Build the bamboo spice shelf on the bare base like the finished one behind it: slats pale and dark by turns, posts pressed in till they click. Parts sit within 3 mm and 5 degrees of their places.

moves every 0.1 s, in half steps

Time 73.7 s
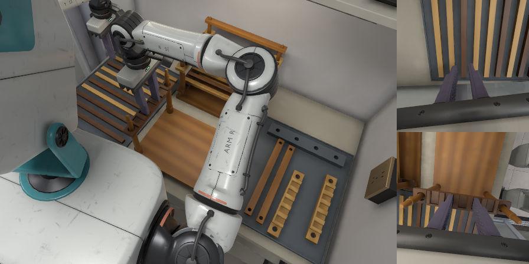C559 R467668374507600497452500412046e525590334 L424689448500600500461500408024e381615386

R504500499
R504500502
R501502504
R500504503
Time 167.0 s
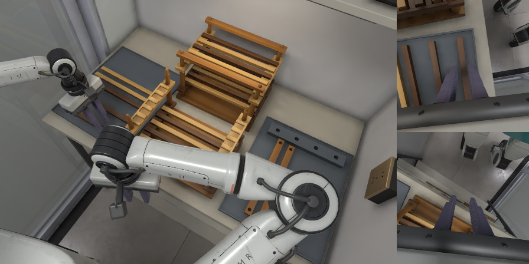C559 R467667303500600500400500508031e539598282 L424700374518598489449500414024e352619338

L500530500
L500526500
L500522500
L500520500
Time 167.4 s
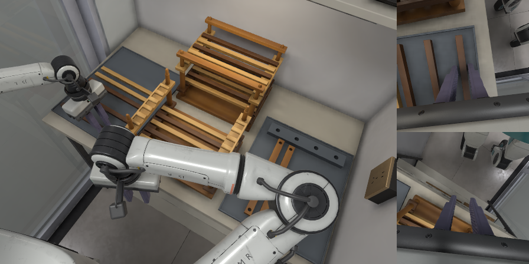C559 R467667303500600500400500508031e539598282 L424706374518598489449500414024e353622338

hold
hold
L500500500500500500476
hold
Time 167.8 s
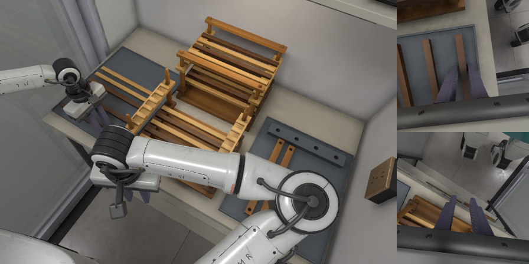C559 R467667303500600500400500508031e539598282 L424708374518598489449500414024e353623338

hold
hold
hold
hold
L500482500
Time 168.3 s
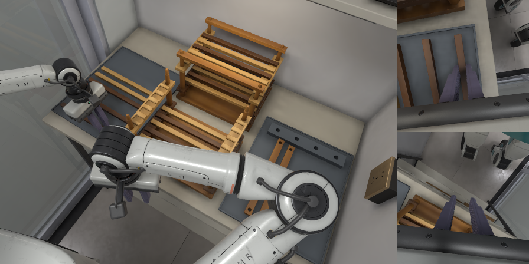C559 R467667303500600500400500508031e539598282 L424708373518598489448500414015e353623338

L500464500
L501450501500496500500
L506442500500492500500
L513426502500488500500e503458500
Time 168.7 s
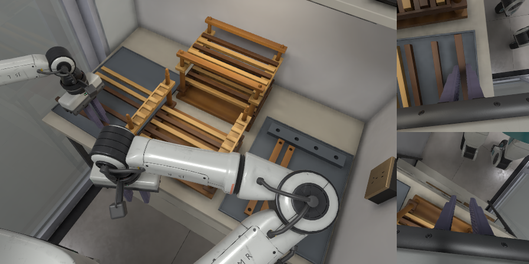C559 R467667303500600500400500508031e539598282 L425696374518598490452500412015e352618338

L518414502500484500500e507452499
L521408503500484500500e511452498
L523406501500484500500e517454498
L527406500500482500500e520454495
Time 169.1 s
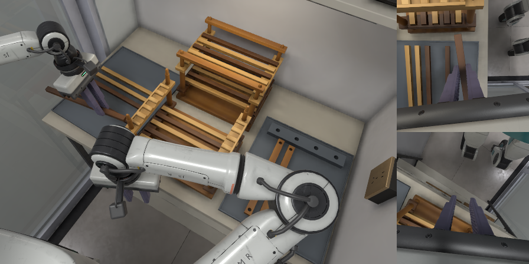C559 R467667303500600500400500508031e539598282 L430675374520598493464500407015e354607338

L533410495500484500500e524456494
L539424487500486500500e529460493
L542440481500486500500
L535462479500490500500
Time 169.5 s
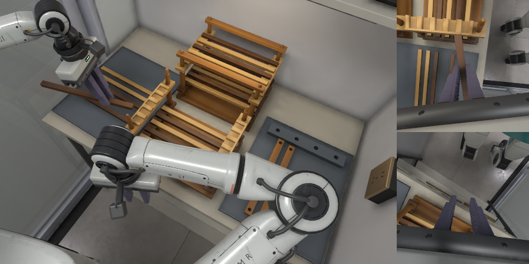C559 R467667303500600500400500508031e539599282 L439660371520598495474500403015e360599336

L525480483500494500500
L513494491
hold
hold
hold
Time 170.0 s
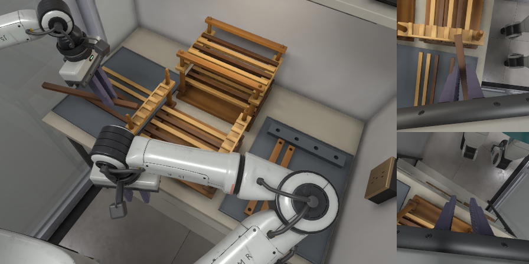C559 R467667303500600500400500508031e539599282 L441658369520598495476500403015e362597336

hold
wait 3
L499500501500498500500 B501500496
B502500485
L500502500 B504500469
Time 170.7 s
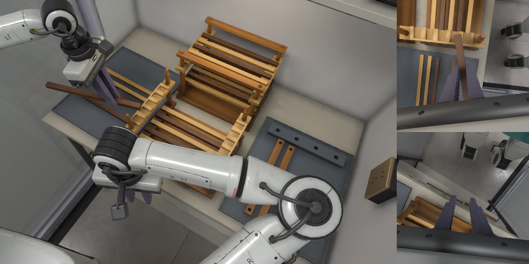C559 R468667302500600500400500510031e540599280 L443658370520598495475500403015e364597337

L503502497 B506500454
L504500499 B507499442
R501500499 B508499435
L501498499500502500500 B509500432
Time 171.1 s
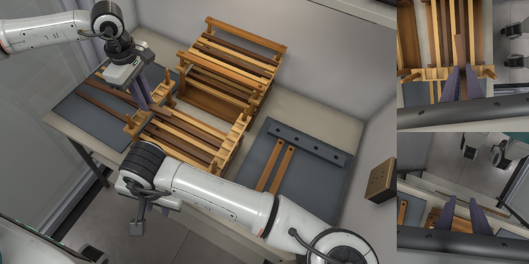C559 R481667294500600500404500529031e547599262 L470658365519598491457500410015e383597348

B509500434
B508499440
L500500500 B506499450
B504500463
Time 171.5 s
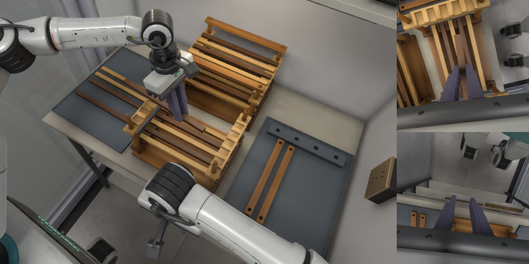C559 R492667286500600501411500545031e550599241 L493658357517598488441500419015e405597356

B503500478
L497500503
R500500503 L497500503
hold
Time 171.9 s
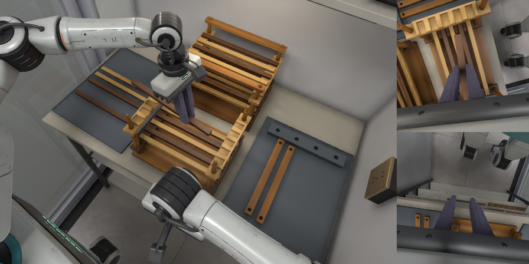C559 R493667285500600501412500547031e551599237 L495658356517598487439500420015e410597357

hold
hold
L509498484500496500500
L519494464500494500500
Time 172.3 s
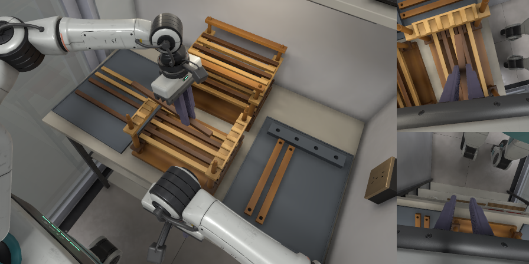C559 R493667285500600500412500547031e551599237 L497658354517598487441500419015e410597357

L530494444500492500500
L538498431500488500500
L536506430500486500500
L532512437500488500500
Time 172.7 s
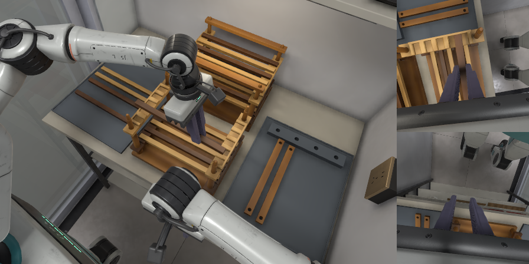C559 R493667285500600500412500547031e551599237 L504658341518598489447500415015e417595353

L521516457499492499500
L511516477500496500500
L505510490500498500500
hold
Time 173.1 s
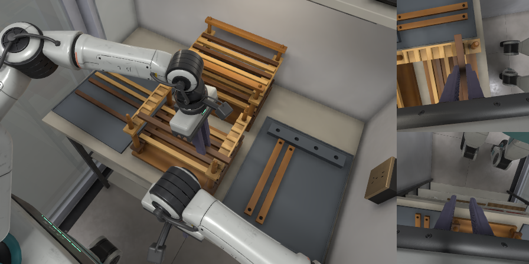C559 R493667285500600500412500547031e551599237 L507661335518598490451500413015e420595351

hold
hold
hold
L485508508500500503500
L472516514501500504500
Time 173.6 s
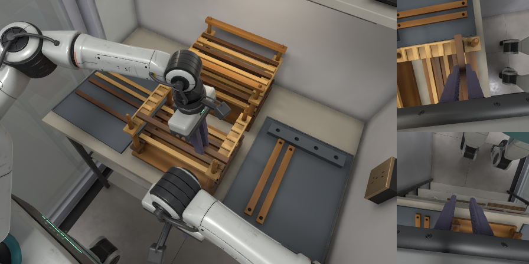C559 R493667285500600501412500547031e551599237 L505662336517598490451500413015e419596352

L477520513
L490520507503500503500
L501512499
L506504495
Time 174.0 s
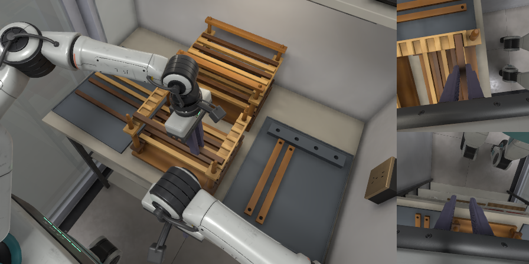C559 R493667285500600500412500547031e551599237 L503666337516598491451500413015e418597353

L504504496497500497500
L501508499496500496500
L500506500497500497500
hold
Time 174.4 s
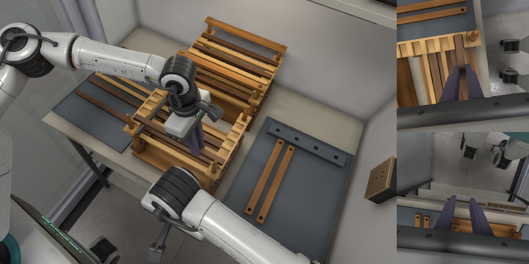C559 R493667285500600500412500547031e551599237 L503666336518598489451500413015e417598354

hold
L500500500
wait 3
L500502500500500500510
L500502500500500500509
L500504500
hold
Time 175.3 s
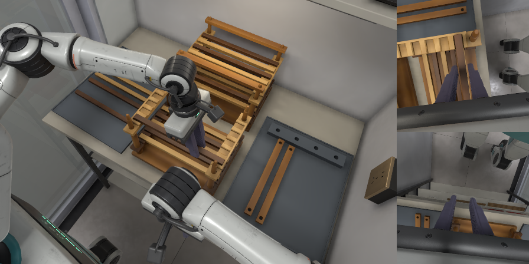C559 R493667285500600500412500547031e551599237 L503667336518598489451499413024e417598354

hold
hold
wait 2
L498478504
L494458511
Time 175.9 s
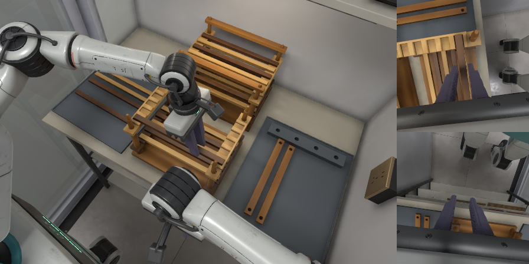C559 R493667285500600500412500547031e551599237 L503664337518598489451500413024e417597354

L477458537
L455468564
L445476579500502500500
L440482580
